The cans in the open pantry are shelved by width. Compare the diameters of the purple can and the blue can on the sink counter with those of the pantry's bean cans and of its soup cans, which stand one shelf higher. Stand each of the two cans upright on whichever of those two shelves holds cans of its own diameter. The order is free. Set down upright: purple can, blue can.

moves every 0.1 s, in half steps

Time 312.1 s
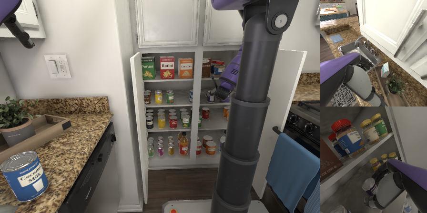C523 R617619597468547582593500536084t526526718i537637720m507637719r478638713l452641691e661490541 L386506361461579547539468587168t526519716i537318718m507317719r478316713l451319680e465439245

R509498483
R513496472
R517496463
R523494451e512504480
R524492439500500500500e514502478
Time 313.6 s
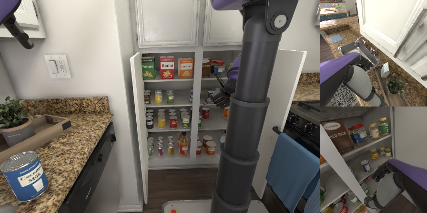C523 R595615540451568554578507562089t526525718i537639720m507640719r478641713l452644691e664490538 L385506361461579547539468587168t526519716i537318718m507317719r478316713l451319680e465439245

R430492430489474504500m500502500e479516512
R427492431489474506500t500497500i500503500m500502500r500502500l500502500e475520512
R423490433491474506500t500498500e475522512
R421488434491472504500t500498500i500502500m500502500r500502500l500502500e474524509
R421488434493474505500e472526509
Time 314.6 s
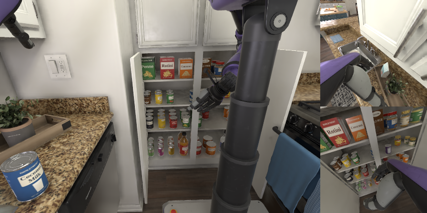C523 R550608501432570519544519588101t526519718i537645720m507645719r478647713l452650691e651505539 L385506361461579547539468587168t526519716i537318718m507317719r478316713l451319680e465439245

R425480431495476507500t500498500m500502500e466534498
R426478429495476507500t500498500i500502500m500502500r500502500l500502500e464534495
R428476429497476507500l500501500e463536493
R430478430497476507500t500498500i500502500m500502500r500502500l500501500e461538491
R428476429497476507500l500501500e457538490
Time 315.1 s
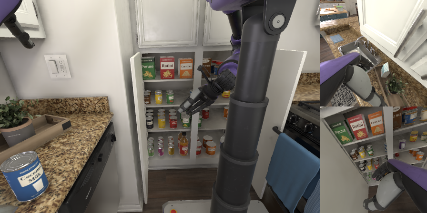C523 R529602481427568503525522594106t526516718i537648720m507648719r478649713l452653691e642515535 L386506361461579547539468587168t526519716i537318718m507317719r478316713l451319680e465438245

R426476427497476507500t500498500i500503500m500502500r500502500l500502500e456538488
R427474425497476507500t500498500r500502500e454540483
R429474425497478507500m500502500e452540483
R429474425497478507500e448540482
R429474424499478508500e447540480
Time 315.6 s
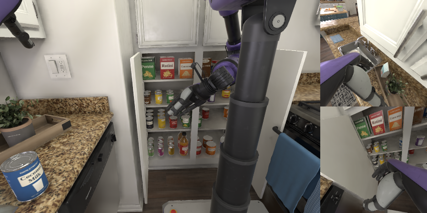C523 R509595460425565489505524597110t526514718i537650720m507651719r478651713l452655691e632526528 L386506361461579547539468587168t526519716i537318718m507317719r478316713l451319680e465438245

R431474424499478508500
R433474422499478508500
R435474423499478508500
R436472421498478510500
R438472421498478510500e434536473
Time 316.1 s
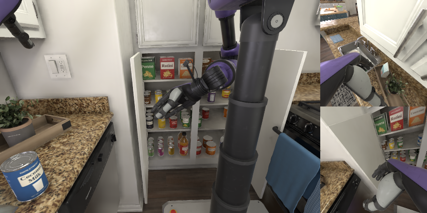C523 R490588437424560476486522597111t526514718i537650720m507651719r478651713l452655691e620536519 L385506361461579547539468587168t526519716i537318718m507317719r478316713l451319680e465438245

R438474419500478508500e428536472
R436474419500480508500e429534466
R436474419500480508500e430532462
R436474417500480508500e427530464
R436474417502480509500e424528461
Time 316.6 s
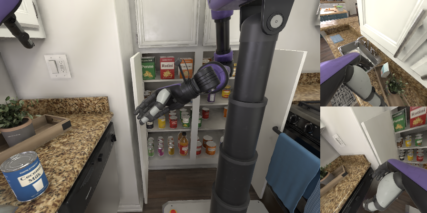C523 R472581414425556465469518593111t526514718i537650720m507651719r478651713l452655691e604545508 L386506361461579547539468587168t526519716i537318718m507317719r478316713l451319680e465438245

R438476417502480509500e424524461
R439476415500480508500e422522461
R441476416502482509500e420520459
R441476416502482509500e416516458
R439478415502482509500
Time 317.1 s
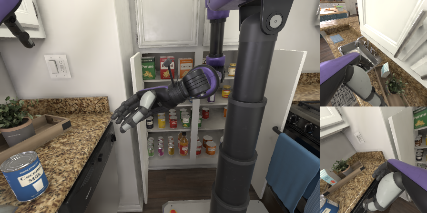C523 R455575390427551455454511588111t526514718i537650720m507651719r478651713l452655691e586550496 L386505361461579547539468587168t526519716i537318718m507317719r478316713l451319680e465438244

R434482416503482507500
R434484416503482507500
R434484416503482507500e412504459
R436488417503484507500e409500456
R436492419503484507500
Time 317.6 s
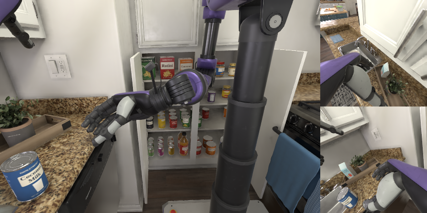C523 R436571367430548447442504581111t526514718i537650720m507651719r478651713l452655691e568552482 L386505361461579547539468587168t526519716i537318718m507317719r478316713l451319680e465438244

R440496428503486505500
R446498439504488503500
R457498449502490502500
R465498459502492502500
R473498470502494502500
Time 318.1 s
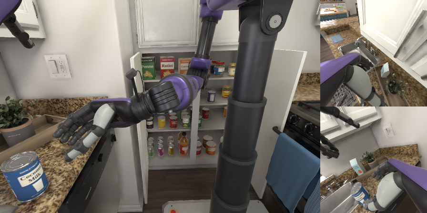C523 R423571351433547443435500576111t526514718i537650720m507651719r478651713l452655691e554551472 L386505361461579547539468587168t526519716i537318718m507317719r478316713l451319680e465438244

R481500480e457490488
R490498488500496500500e467492494
Re480496496
hold
hold
